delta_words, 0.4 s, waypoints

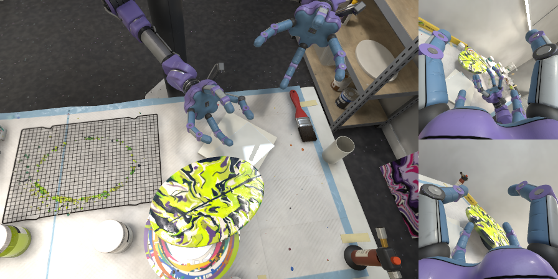R 66 587 328, 54 -20 -82, -84 -4 -55, 122, tips 0 -71 179, 70 0 179, 0 70 179, -71 0 179. L 240 460 459, -46 3 -88, 2 -100 -5, 195, tips 0 110 179, 110 0 179, 0 -110 179, -110 0 179. Camera 1521, 2 90 44, 100 -2 0

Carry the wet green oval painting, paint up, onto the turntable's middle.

R right 6 down 2 near 7 tipaway 2 tipright 1 open 1t500500500i500500500m500500500r500500500 L right 0 tipaway 0m500500500r500500500
